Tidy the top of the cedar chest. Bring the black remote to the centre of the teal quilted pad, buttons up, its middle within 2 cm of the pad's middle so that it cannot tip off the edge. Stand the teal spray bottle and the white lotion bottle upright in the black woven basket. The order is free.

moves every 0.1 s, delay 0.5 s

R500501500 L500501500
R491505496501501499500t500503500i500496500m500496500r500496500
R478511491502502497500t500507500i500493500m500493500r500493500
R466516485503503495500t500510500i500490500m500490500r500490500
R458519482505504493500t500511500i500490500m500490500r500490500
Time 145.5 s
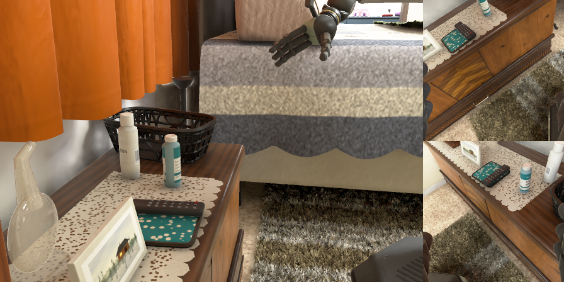C518 R558528517440554441433507574126t500425645i523574647m500574647r477574647e672489542 L600540405429554544567535565126t500576645i523426647m500426647r477426647e726499377

R454521480506506492500t500509499i500490499m500490499r500490499
R453521479507507492500t500507499i500489499m500489499r500489499
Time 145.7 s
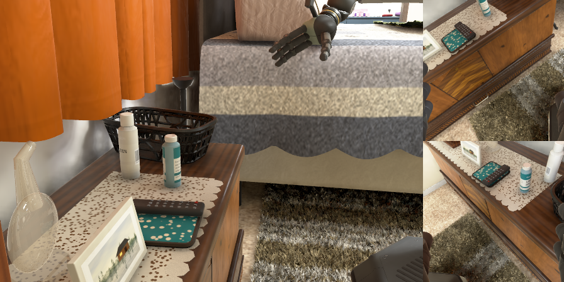C518 R556529517440555441434507575126t500425645i523573647m500573647r477573647e671490542 L600540405429554544567535565126t500576645i523426647m500426647r477426647e726499377

R454521479507507491500t500506500i500489500m500489500r500489500
R454521480508507491500t500506500i500489500m500489500r500489500e439519497
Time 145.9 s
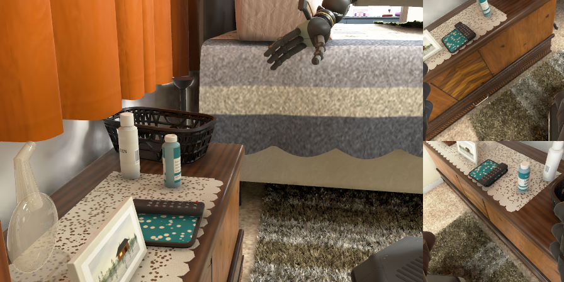C518 R549532513441558444435508576118t500431646i523566647m500566647r477566647e664495543 L600540405429554544567535565126t500576645i523426647m500426647r477426647e726499377

R454521480508508491500t500507500i500489500m500489500r500489500
R454520479508508491500t500509500i500495500m500495500r500495500
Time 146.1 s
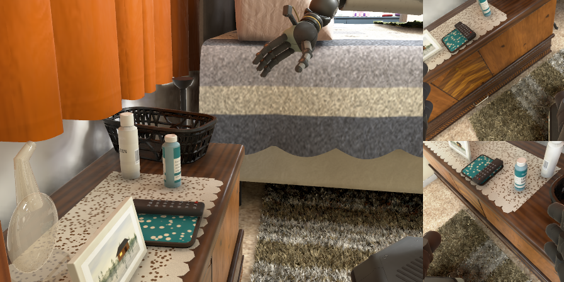C518 R539536509443564449439509579105t500437646i523560647m500560647r477560647e653501544 L600540405429554544567535565126t500576645i523426647m500426647r477426647e726499377

R454520479508508492500t500509500i500495500m500495500r500495500
R454521479508507493500t500510500
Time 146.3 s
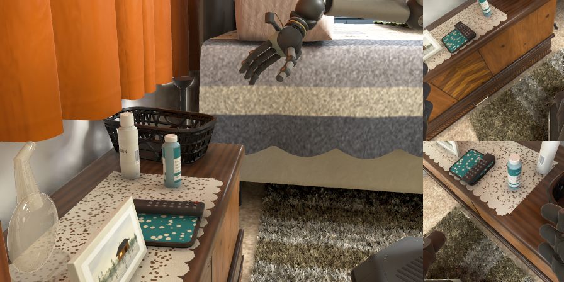C518 R528541504445570455444509582095t500440645i523553646m500553646r477553646e641506544 L600540405429554544567535565126t500576645i523426647m500426647r477426647e726499377

R455521479507507493500t500502500i500497500m500497500r500497500
R455521479506506494500t500514499i500491499m500491499r500491499
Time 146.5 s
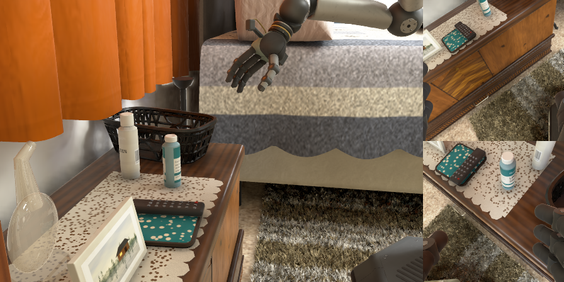C518 R518545500447576463449507586086t500443645i523547647m500547647r477547647e628510541 L600540405429555544567535565126t500576645i523426647m500426647r477426647e726499377

R460519481505505496500t500500499i500499500m500499500r500499500
R469515485503503498500t500503499i500501500m500501500r500501500
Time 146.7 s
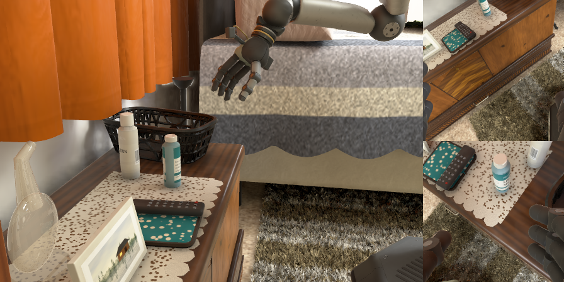C518 R507550495451582470455505589079t500448645i523544646m500544646r477544646e615511538 L600540405429555544567535565126t500576645i523426647m500426647r477426647e726499377

R481509491501501499500t500499500e478494493
R493503496
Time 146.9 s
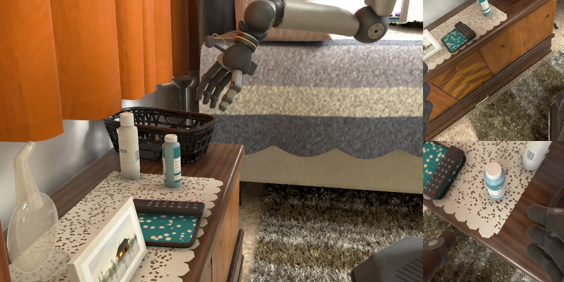C518 R497554491454586477460503592073t500452645i523542647m500542647r477542647e603512533 L600540405429555544567535565126t500576645i523426647m500426647r477426647e726499377

R500501499
hold
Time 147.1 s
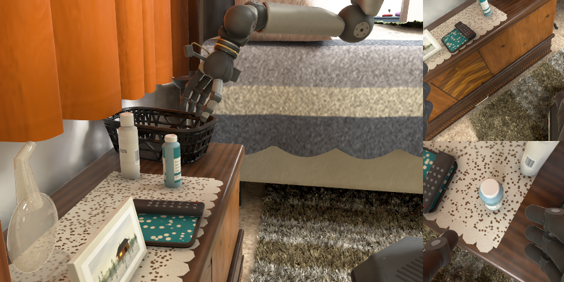C518 R488558487457589483464500593063t500457645i523538646m500538646r477538646e593510530 L599541405429555544567535565126t500576645i523426647m500426647r477426647e726499377

hold
hold
